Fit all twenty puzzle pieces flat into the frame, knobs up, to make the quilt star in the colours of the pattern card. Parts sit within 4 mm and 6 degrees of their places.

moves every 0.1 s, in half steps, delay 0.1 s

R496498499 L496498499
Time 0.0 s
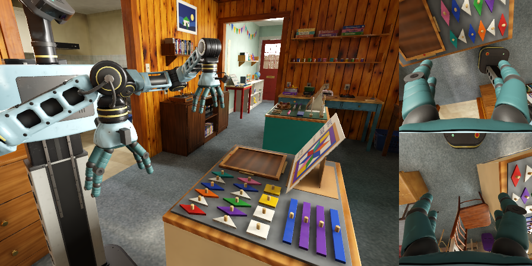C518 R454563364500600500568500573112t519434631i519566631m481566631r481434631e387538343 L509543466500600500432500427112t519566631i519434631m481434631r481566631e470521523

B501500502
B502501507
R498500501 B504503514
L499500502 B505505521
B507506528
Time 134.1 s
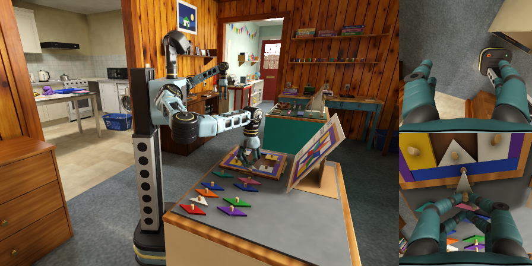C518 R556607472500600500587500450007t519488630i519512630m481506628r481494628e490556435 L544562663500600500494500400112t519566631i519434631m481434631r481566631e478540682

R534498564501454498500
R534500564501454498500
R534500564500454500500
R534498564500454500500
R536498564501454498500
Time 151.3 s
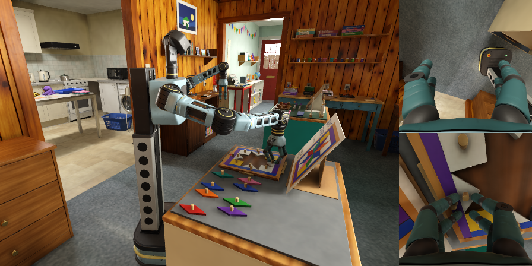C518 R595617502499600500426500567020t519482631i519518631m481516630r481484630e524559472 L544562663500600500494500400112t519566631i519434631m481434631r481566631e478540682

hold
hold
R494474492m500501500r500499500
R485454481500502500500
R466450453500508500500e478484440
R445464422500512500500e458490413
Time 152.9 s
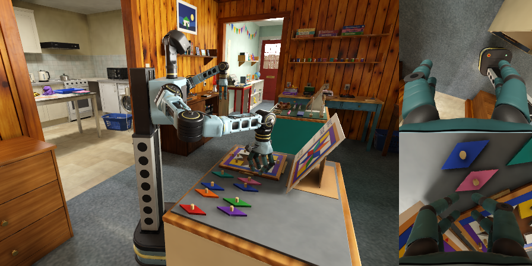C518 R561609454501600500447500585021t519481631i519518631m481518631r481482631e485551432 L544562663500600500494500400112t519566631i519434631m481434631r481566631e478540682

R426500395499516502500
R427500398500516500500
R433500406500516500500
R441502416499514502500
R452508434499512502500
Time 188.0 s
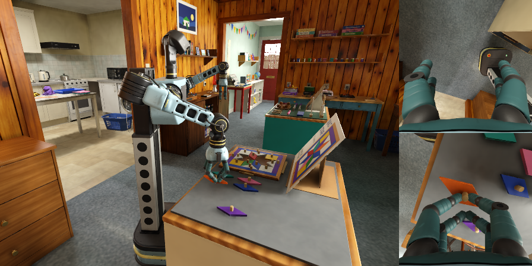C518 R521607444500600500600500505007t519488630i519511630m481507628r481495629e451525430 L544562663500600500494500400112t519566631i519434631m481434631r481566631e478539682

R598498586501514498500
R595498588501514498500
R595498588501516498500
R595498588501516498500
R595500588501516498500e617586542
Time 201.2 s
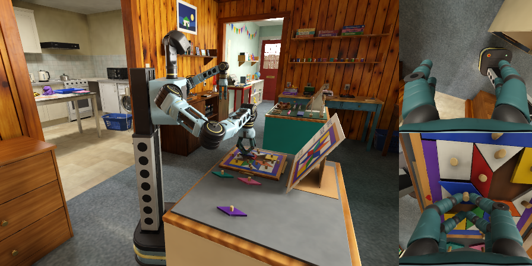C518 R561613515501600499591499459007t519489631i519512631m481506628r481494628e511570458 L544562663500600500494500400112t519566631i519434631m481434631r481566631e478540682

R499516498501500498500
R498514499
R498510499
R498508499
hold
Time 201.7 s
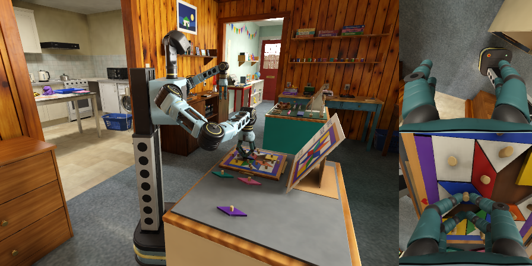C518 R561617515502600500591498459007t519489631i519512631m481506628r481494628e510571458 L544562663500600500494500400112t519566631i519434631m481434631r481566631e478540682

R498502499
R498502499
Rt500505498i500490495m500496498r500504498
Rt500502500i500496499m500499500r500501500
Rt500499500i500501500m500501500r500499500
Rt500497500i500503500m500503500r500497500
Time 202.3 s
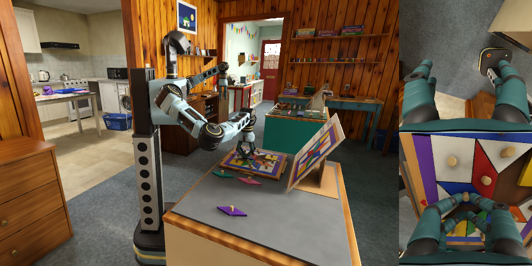C518 R561617515502600500591498459009t519488631i519513631m481507629r481493629e510572458 L544562663500600500494500400112t519566631i519434631m481434631r481566631e478540682

Rt500495500i500505500m500505500r500495500
Rt500494500i500506500m500507501r500493501
Ri500503500m500508502r500492502
Rr500493502
Rm500505502
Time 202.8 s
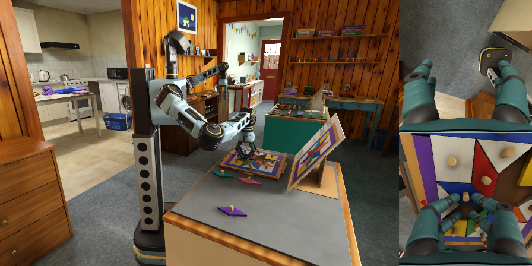C518 R561617515502600500591498459020t519482631i519518631m481515630r481485630e510572458 L544562663500600500494500400112t519566631i519434631m481434631r481566631e478540682

Rr500497501
hold
hold
R493476494
R486456483500502500500
R465452457500508500500
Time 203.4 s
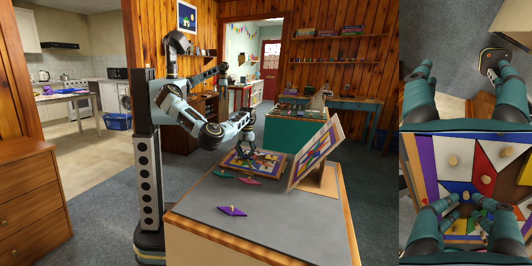C518 R560614515502600500591498459021t519482631i519518631m481518631r481482631e510571457 L544562663500600500494500400112t519566631i519434631m481434631r481566631e478540682

R443466430499514502500
R428482409499518502500
R422492403501520502500
R420498402501522502500
R420498402499522504500
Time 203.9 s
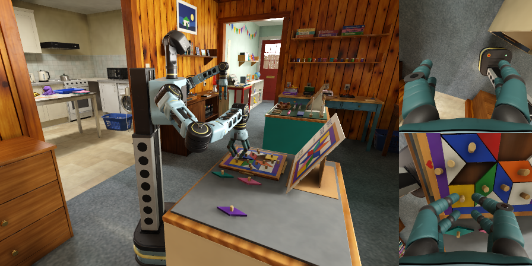C518 R545609496502600500585498447021t519482631i519518631m481518631r481482631e493565440 L544562663500600500494500400112t519566631i519434631m481434631r481566631e478540682

R422500403499522504500
R424500403499520504500
R428502411501520502500
R435504421501516502500
R449508438499514502500
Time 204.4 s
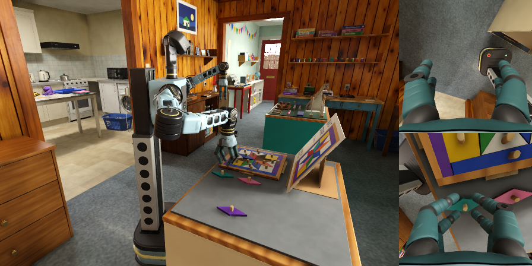C518 R528609476501600500576499435021t519482631i519518631m481518631r481482631e469545428 L544562663500600500494500400112t519566631i519434631m481434631r481566631e478540682

R463508454499510502500
R479506473
R489504488
hold
R498500499
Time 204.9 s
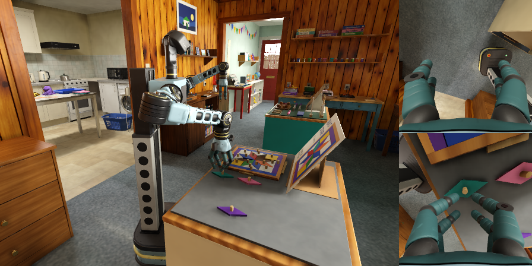C518 R523611470500600500573500431021t519482631i519518631m481518631r481482631e462536428 L544562663500600500494500400112t519566631i519434631m481434631r481566631e478540682

hold
hold
hold
hold
R498500501
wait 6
R498516499
R498534499t500505500i500495500m500495500r500504500
R498542499
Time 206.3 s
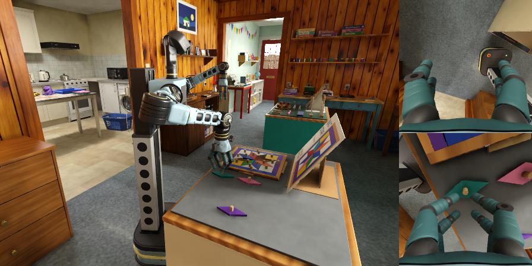C518 R523614470500600500573500431019t519482631i519518631m481517631r481482631e463538427 L544562663500600500494500400112t519566631i519434631m481434631r481566631e478540682

R498536499t500505500m500495500r500504500
R498522501500500500500t500504500i500495500m500496500r500504500
Rt500502499i500496499m500496499r500504499
Rt500505498i500491497m500491497r500508497
Rt500508496i500487494m500488494r500512495
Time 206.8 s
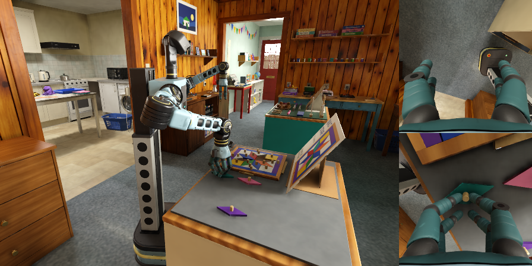C518 R523618471500600500573500431009t519488631i519513631m481510630r481489630e464540427 L544562663500600500494500400112t519566631i519434631m481434631r481566631e478540682

Ri500488495r500510496
Rt500508497i500488495m500493497
hold
R498496499
R500476500
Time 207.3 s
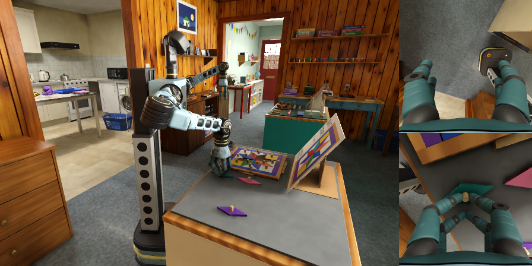C518 R523618471500600500573500431007t519489630i519512630m481506629r481493628e464540427 L544562663500600500494500400112t519566631i519434631m481434631r481566631e478540682

R507456504500496500500
R529444521500484500500
R552448538500470500500
R569462549500462500500e578588518
R576478553500458500500e591588530
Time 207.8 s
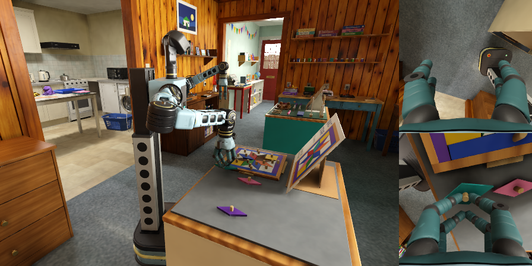C518 R531608476500600500582500443007t519489630i519512630m481506629r481493628e471548429 L544562663500600500494500400112t519566631i519434631m481434631r481566631e478540682

R578488556500456500500
R577494558499456498500
R577498559499456498500
R577500559499456498500
R579500558501456498500
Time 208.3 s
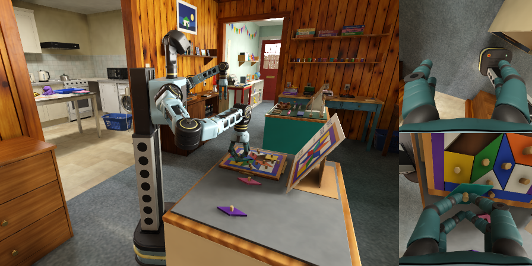C518 R550607489499600500597501475007t519489630i519512630m481505629r481493628e493563439 L544562663500600500494500400112t519566631i519434631m481434631r481566631e478540682

R579500558501456498500
R579498558501456498500
R578498560501456498500
R578500560501456496500
R577500559501456496500
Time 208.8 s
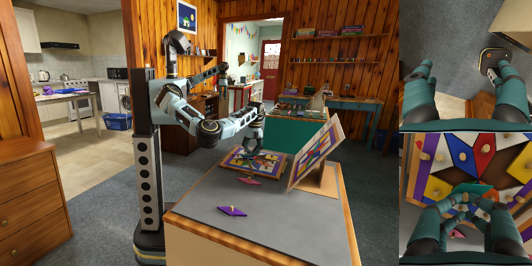C518 R569607502499600500600501509007t519489630i519512630m481505629r481493628e511566455 L544562663500600500494500400112t519566631i519434631m481434631r481566631e478540682

R575502557501458496500
R570504553501460496500
R557512541501470496500
R538518528499478496500
R519514514
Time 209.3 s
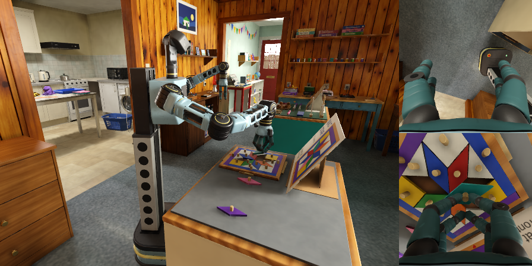C518 R583609513499600500593501536007t519489630i519512630m481506629r481493628e521563469 L544562663500600500494500400112t519566631i519434631m481434631r481566631e478540682

hold
hold
hold
hold
hold
hold
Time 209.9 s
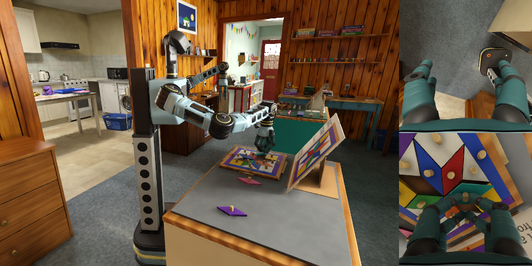C518 R584610514501600500593500538007t519489630i519512630m481505629r481493628e522564470 L544562663500600500494500400112t519566631i519434631m481434631r481566631e478540682

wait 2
R498514499
R498526499502498499500
R498528499
R499520498
R499516498
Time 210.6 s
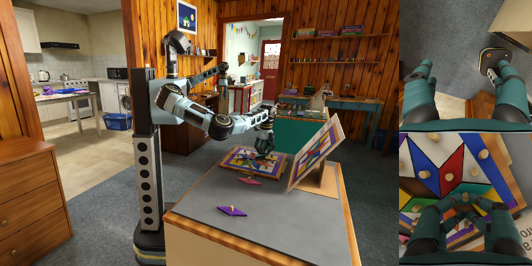C518 R585614514501600501592499539007t519489630i519512630m481505629r481493628e521565470 L544562663500600500494500400112t519566631i519434631m481434631r481566631e478540682

R497514497
R496512499
R498508499501502498500
R498506499
Rt500505498i500491496m500495498r500505498
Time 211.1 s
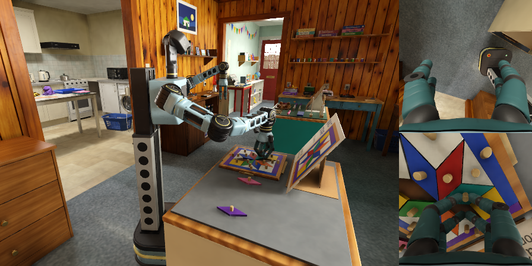C518 R584617514502600501592498538007t519489630i519512630m481505629r481493628e520567470 L544562663500600500494500400112t519566631i519434631m481434631r481566631e478540682

Rt500502499i500497499m500498499r500502499
R499500498t500499500i500501500m500501500r500499500
Rt500497500i500503500m500503500r500497500
Rt500495500i500505500m500505500r500495500
Ri500504500
Rt500498500m500506501r500495501
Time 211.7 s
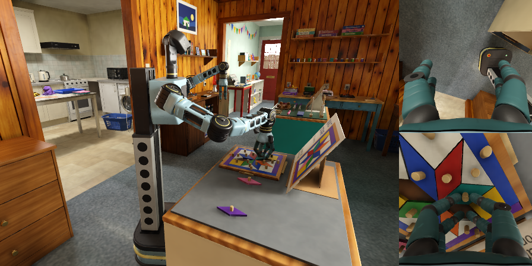C518 R585617514502600501593498538016t519484630i519516631m481510629r481489629e520567470 L544562663500600500494500400112t519566631i519434631m481434631r481566631e478540682

Rt500499500m500507501r500495501
Rt500499501i500501500m500506502r500495502
Rm500505502r500496502
Ri500501500m500503501r500497501
Rt500499500
hold
Rm500501500r500499500
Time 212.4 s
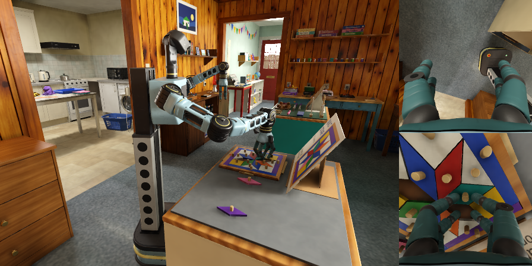C518 R584617514502600501593498538021t519481631i519518631m481518631r481482631e520567470 L544562663500600500494500400112t519566631i519434631m481434631r481566631e478540682

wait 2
R494474492500498500500
R490452478500492500500
R476450445500482500500e486478448
R461466412499472502500
R451482388499464502500
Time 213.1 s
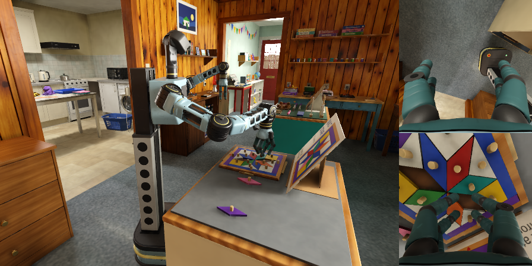C518 R581610506502600501588498547021t519481631i519518631m481518631r481482631e517564461 L544562663500600500494500400112t519566631i519434631m481434631r481566631e478540682

R447492381499460502500
R446498378499458502500
R445500380499458502500
R445500380499458504500
R446500383497460503500
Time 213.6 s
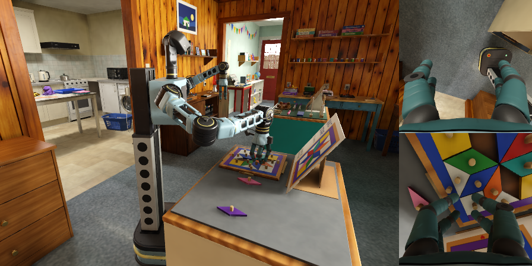C518 R568609479501600501569498572021t519481631i519518631m481518631r481482631e500560442 L544562663500600500494500400112t519566631i519434631m481434631r481566631e478540682

R451502390498464501500
R455504402499468502500
R464508423499474502500
R472510444499480502500
R484508468
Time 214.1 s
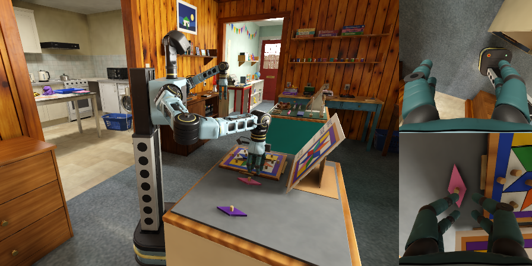C518 R559610459500600501550499587021t519481631i519518631m481518631r481482631e486555433 L544562663500600500494500400112t519566631i519434631m481434631r481566631e478540682

R492504485
hold
hold
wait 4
R498518499500498500500
R498536499t500505500i500496500m500495500r500504500
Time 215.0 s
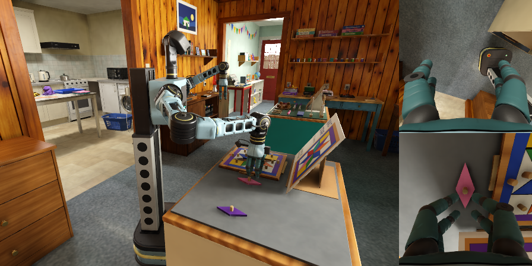C518 R558611457500600500548500588021t519481631i519518631m481518631r481482631e485555433 L544562663500600500494500400112t519566631i519434631m481434631r481566631e478540682

R498542499
R498536499t500505500i500496500r500504500
R498522499t500504500i500496500m500495500r500504500
Rt500501500i500499500m500498500r500501500
Rt500504499i500494498m500493498r500506498
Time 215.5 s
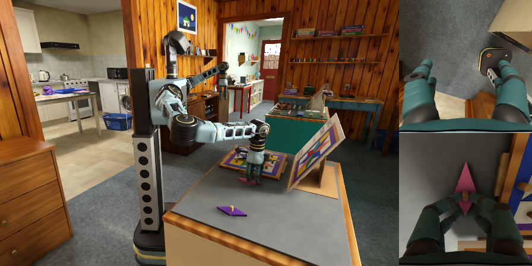C518 R558619457500600500547500588010t519487631i519514631m481513631r481486631e485557434 L544562663500600500494500400112t519566631i519434631m481434631r481566631e478540682

Rt500507497i500489496m500490496r500510496
Rt500508496i500488495m500489495r500512495
R498500499t500508497i500488495m500491496
Ri500488495
R498496501
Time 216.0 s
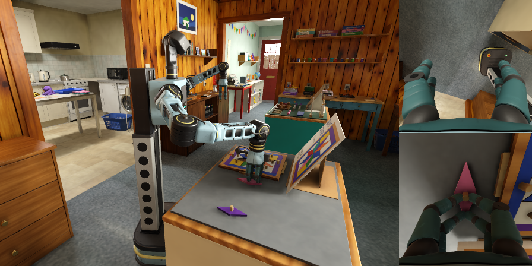C518 R558619457500600500547500588007t519489630i519512630m481506628r481493628e485557434 L544562663500600500494500400112t519566631i519434631m481434631r481566631e478540682

R498478501
R500456508498498499500e503482497
R502444536500492500500
R502444567500484500500
R504458595500478500500
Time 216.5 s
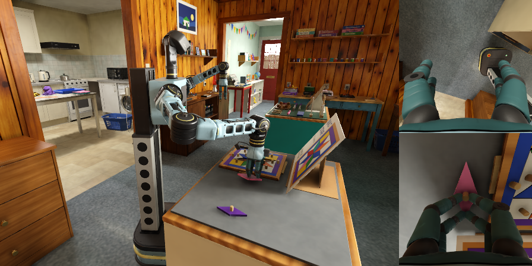C518 R558611461500600500545500589007t519489630i519512630m481506628r481493628e488555434 L544562663500600500494500400112t519566631i519434631m481434631r481566631e478540682

R506474610500476500500
R507488619500474500500
R507496621500472500500
R505498620502472501500
R504500616502474501500
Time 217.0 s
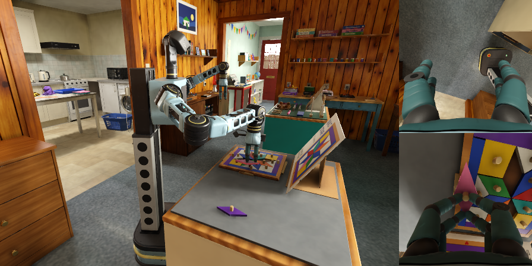C518 R561607486500600499526501597007t519489630i519512630m481506628r481493628e501560443 L544562663500600500494500400112t519566631i519434631m481434631r481566631e478540682

R505500606502476501500
R503506592501478498500
R501512569501484498500
R500518544502490499500
R498514520
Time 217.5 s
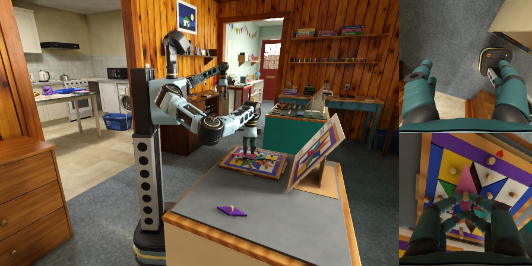C518 R562608508500600499509501600007t519489630i519512630m481506628r481493628e511564453 L544562663500600500494500400112t519566631i519434631m481434631r481566631e478540682

R498506506502498501500
hold
hold
hold
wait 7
R499514498498498499500
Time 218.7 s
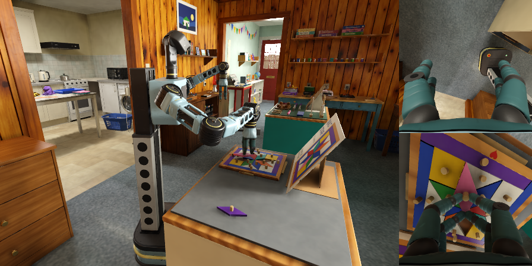C518 R562610510500600500508500600007t519489630i519512630m481506628r481493628e511565454 L544562663500600500494500400112t519566631i519434631m481434631r481566631e478540682

R499526498
R499528498
R498522499
R498516499
R498514499500500500500
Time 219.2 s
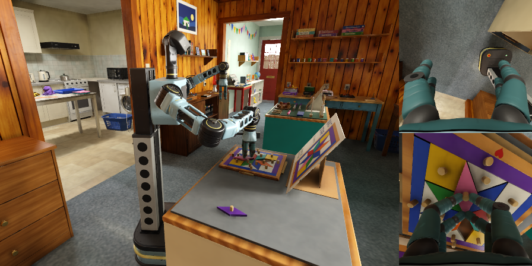C518 R563615510500600499507501600007t519489630i519512630m481506628r481493628e510566454 L544562663500600500494500400112t519566631i519434631m481434631r481566631e478540682

R499512498
R499510498
R498506499
Rt500506498i500491496m500495498r500505498
R496502499t500502499i500497499m500498499r500502499
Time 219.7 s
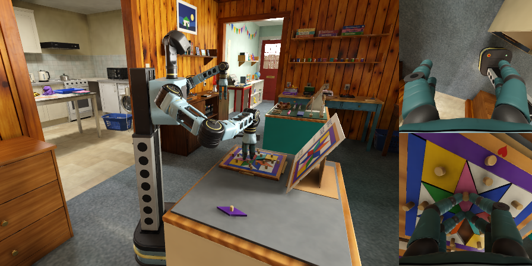C518 R563617510500600499507501600007t519489630i519512630m481506628r481493628e510567455 L544562663500600500494500400112t519566631i519434631m481434631r481566631e478540682

Rt500499500i500501500m500501500r500499500
Rt500497500i500503500m500503500r500497500
Rt500495500i500505500m500505500r500495500
hold
Rt500497500i500502500m500506501r500495501
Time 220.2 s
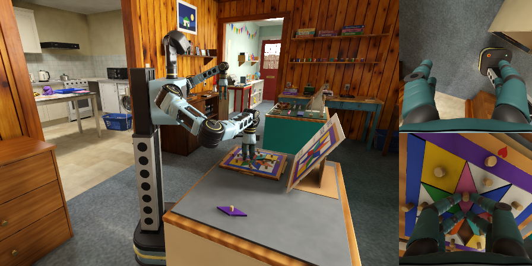C518 R562617510500600499507501600016t519484631i519517631m481510629r481489628e510567454 L544562663500600500494500400112t519566631i519434631m481434631r481566631e478540682

Rt500498500i500501500m500506501r500495501
Rt500498500m500506502r500495502
Rm500505502r500496502
Ri500501500r500497501
Rr500498501
hold
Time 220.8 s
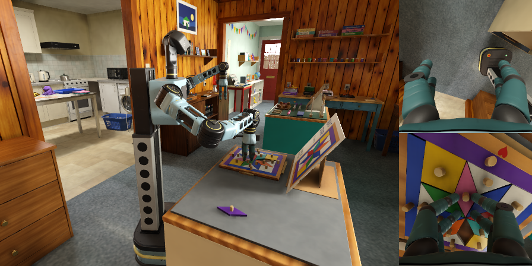C518 R562617510500600499507501600021t519482631i519518631m481517631r481482631e510567454 L544562663500600500494500400112t519566631i519434631m481434631r481566631e478540682

Rm500501500
R499494498r500499500
R496476493
R493456481500498500500
R483452449500492500500
R474462418500486500500e457466440
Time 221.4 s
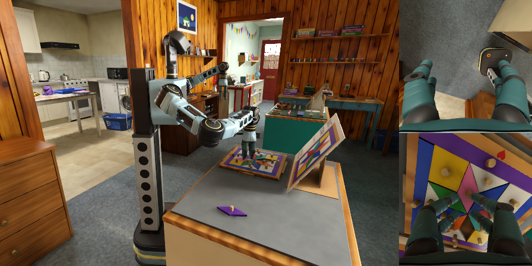C518 R561611506500600499505501600021t519482631i519518631m481518631r481481631e509565451 L544562663500600500494500400112t519566631i519434631m481434631r481566631e478540682

R466480393500484500500
R463490383500482500500
R462498381499482502500
R462500381499482502500
R461500383499482502500
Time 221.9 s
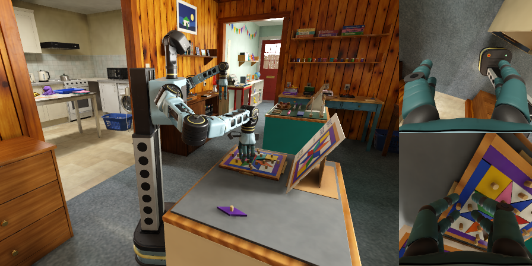C518 R553609481500600499491501600021t519482631i519518631m481518631r481481631e491557436 L544562663500600500494500400112t519566631i519434631m481434631r481566631e478540682

R463500383500482500500
R463498383500482500500
R461500383500482500500
R461498383500482500500
R463498383500482500500
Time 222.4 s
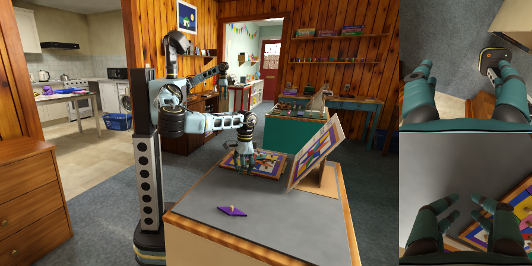C518 R544609454500600500477500597021t519482631i519518631m481518631r481481631e472545428 L544562663500600500494500400112t519566631i519434631m481434631r481566631e478540682

R463498383500482500500
R463500383498482499500
R460500385498482501500
R462500387498482501500
R465500396500484500500
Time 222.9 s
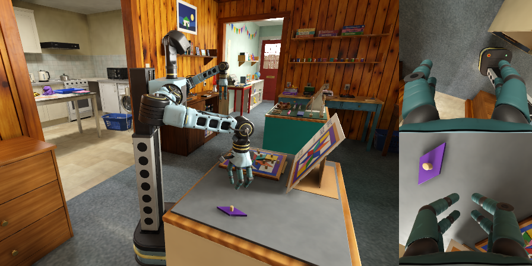C518 R535609427500600500463500593021t519482631i519518631m481518631r481481631e461536428 L544562663500600500494500400112t519566631i519434631m481434631r481566631e478540682

R468504410500486500500
R475506428498490499500
R482510447498492499500
R490508470
hold
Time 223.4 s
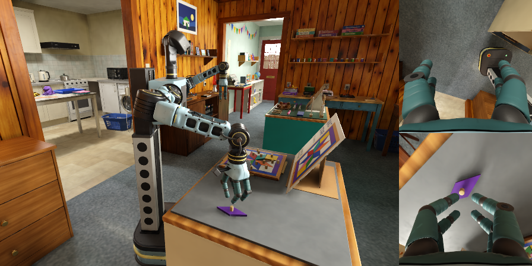C518 R530611412500600501455500589021t519482631i519518631m481518631r481481631e458534428 L544562663500600500494500400112t519566631i519434631m481434631r481566631e478540682

hold
hold
hold
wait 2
R499498504
hold
